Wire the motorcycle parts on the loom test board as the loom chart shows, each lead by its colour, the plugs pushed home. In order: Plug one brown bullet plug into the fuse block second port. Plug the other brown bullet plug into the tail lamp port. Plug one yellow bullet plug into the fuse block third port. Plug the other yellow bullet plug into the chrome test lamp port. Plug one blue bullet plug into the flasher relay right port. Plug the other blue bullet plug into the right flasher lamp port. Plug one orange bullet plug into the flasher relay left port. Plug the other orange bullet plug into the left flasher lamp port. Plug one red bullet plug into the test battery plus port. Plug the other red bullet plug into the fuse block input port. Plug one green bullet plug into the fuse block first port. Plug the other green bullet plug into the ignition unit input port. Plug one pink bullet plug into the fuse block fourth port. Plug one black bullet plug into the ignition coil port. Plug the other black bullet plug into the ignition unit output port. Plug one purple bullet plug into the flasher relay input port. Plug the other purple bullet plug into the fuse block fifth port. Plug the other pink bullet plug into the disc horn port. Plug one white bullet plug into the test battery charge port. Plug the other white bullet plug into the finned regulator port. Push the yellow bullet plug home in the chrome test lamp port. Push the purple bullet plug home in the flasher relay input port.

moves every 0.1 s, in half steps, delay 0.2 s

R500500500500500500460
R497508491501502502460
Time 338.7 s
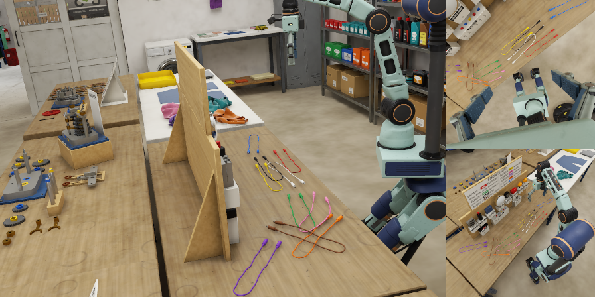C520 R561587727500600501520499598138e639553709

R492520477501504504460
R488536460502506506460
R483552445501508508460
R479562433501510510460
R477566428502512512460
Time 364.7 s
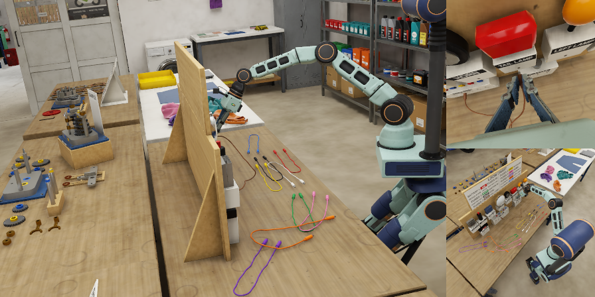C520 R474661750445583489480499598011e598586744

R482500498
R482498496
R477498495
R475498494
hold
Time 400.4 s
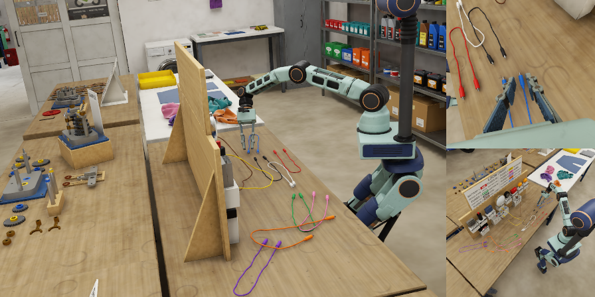C520 R512705815496582443400500507028e580616805

R500506500
hold
hold
R500502500500500500472
hold
hold
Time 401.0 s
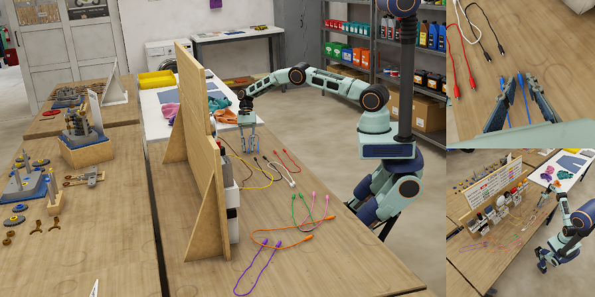C520 R512707815496582443400500507027e579617806

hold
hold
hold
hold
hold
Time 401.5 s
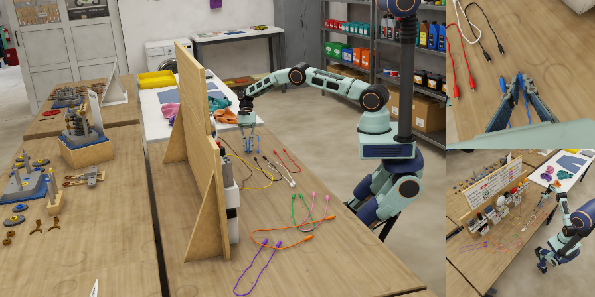C520 R512707815496582443400500507011e579617806

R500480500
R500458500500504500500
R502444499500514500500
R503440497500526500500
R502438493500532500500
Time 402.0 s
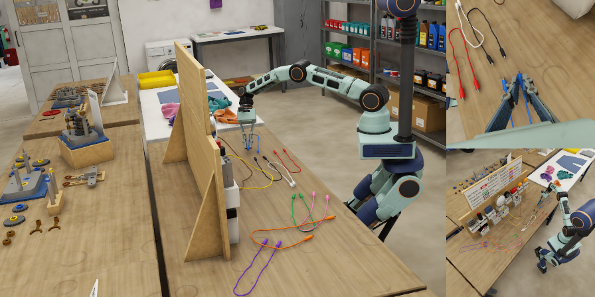C520 R512700815493582443401500512012e581610805

R500438487500534500500e529418467
R495444479500534500500
R492448471499536498500
R489454462499534498500
R486462454500534500500
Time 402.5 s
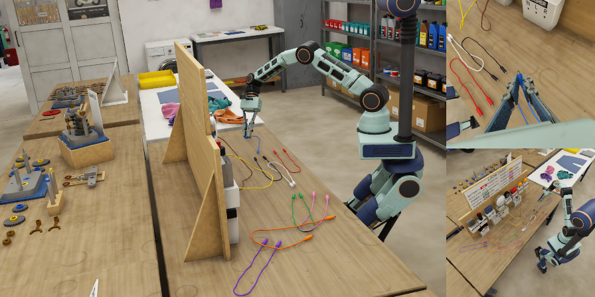C520 R511684810475582449410500544011e590588796

R483472447500534500500
R483478445500536500500
R480486443500536500500
R476492443500536500500
R470500445499534498500
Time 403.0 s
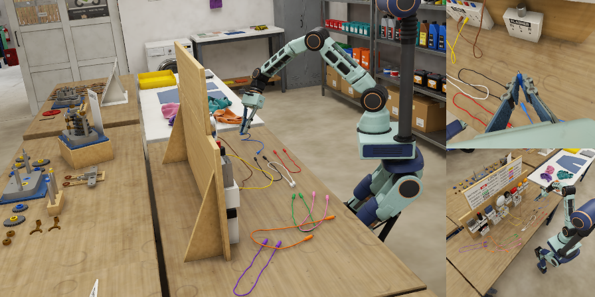C520 R507677796459582460430499571011e598573782

R467508448499534498500
R463514454500536500500
R458518460501536502500
R456524467503536501500
R453532470500534500500
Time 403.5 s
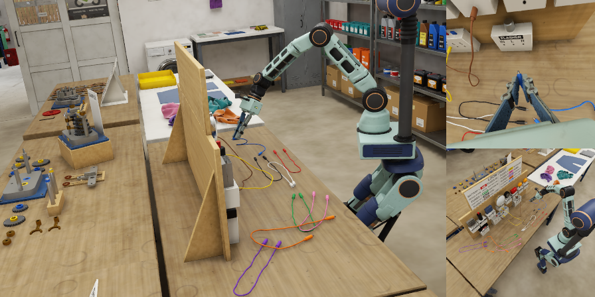C520 R497679782448582476458500591011e598570771

R444542473500528500500
R438550480500520500500e446544468
R438552481e447550476
R445546488
R460534495501500502500
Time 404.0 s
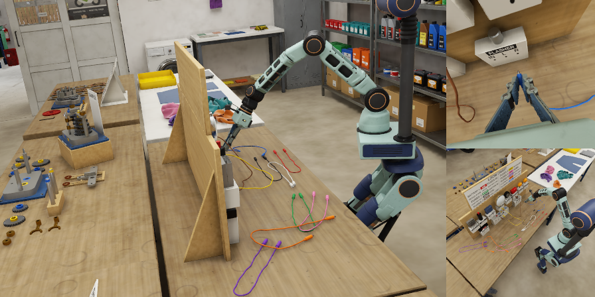C520 R482691775445582488479500598011e586579762

R475520496
R489508498501500502500
hold
R500500500
hold
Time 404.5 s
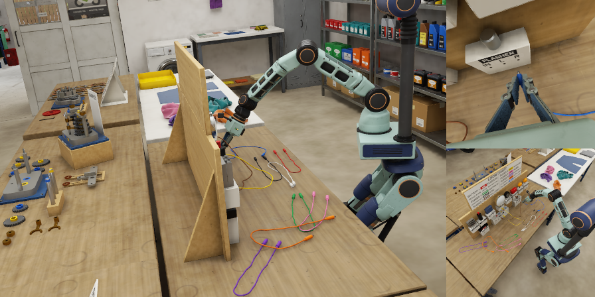C520 R475696774444582489479499598011e581585761

hold
R494500500501500497500
R489500500502502493500
R487500500502502493500
R487500500502502493500
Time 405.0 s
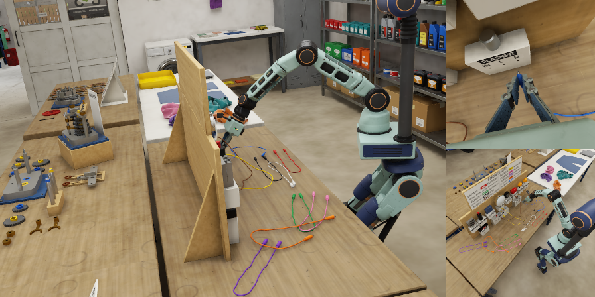C520 R474696774446583489480499598011e580587759

R488498502502502493500
R489498500502500493500
R489500500502500493500
R487500500502502493500
R483500500502502493500
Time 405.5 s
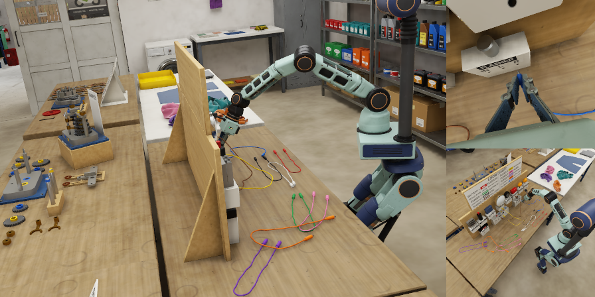C520 R471696774452587491480499598011e577591754

R480500498502500493500
R484500497
R484500497
R482498498
R480498497
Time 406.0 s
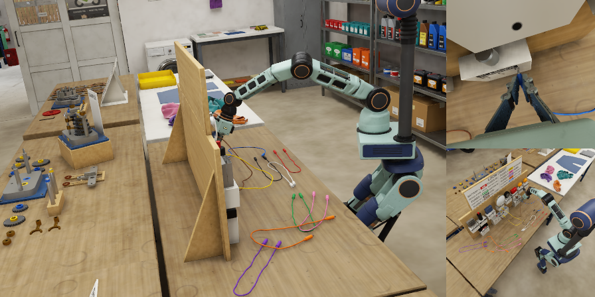C520 R467696774457590493481499598011e573598752

R477498495
R475498496
R477498495
hold
hold
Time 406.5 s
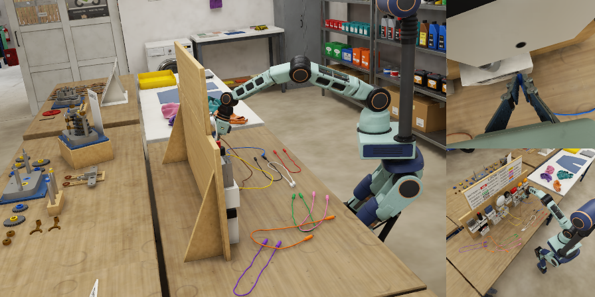C520 R465696773458591493481499598011e571601752

R493500498
R503500501
R504500501
hold
hold
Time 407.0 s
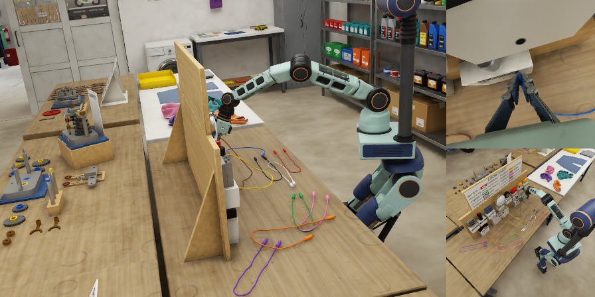C520 R465696773456589493481499598011e572599752

R503500501499500498517
hold
hold
hold
R504496499
R515486501
